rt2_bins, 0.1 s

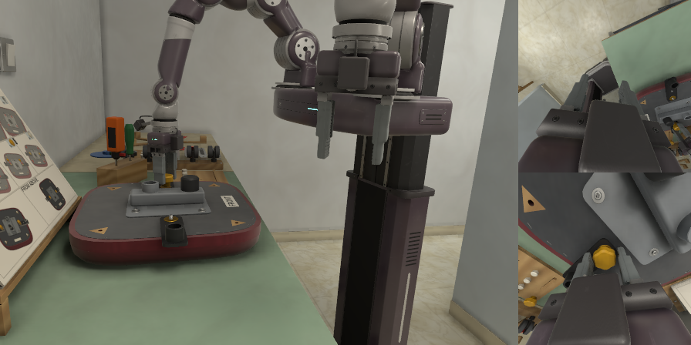R 424 -208 895, 0 0 -100, 65 76 0, 47. L 298 404 1073, 0 1 -100, 70 -71 0, 58. Base. Camera 606 806 1156, -40 -89 -23, -92 40 4

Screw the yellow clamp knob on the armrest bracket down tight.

0 128 128 128 128 128 133 137 128 128 128 128 128 128 98 128 128 128
